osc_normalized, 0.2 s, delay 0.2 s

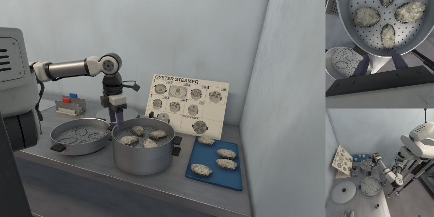R 597 -31 157, 5 -3 -100, -61 -80 0, 62. Base. Camera 21 -374 483, 89 25 -37, 29 -95 6

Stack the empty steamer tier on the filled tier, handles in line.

[0.015, 0.296, -0.033, -0.037, -0.084, 0.214, 0.40, 0.000, 0.000, 0.000]
